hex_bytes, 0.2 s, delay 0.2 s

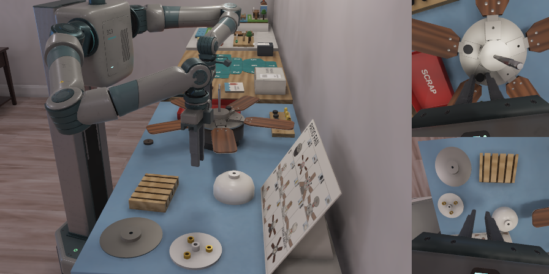R -31 574 1057, 0 100 0, 31 0 95, 28. L 2 631 1631, 0 100 0, -18 0 -98, 33. Base. Camera 771, -1 43 90, 100 1 0

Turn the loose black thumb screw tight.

800800800800800800C818037FD7FB8007FD389BE7800800800
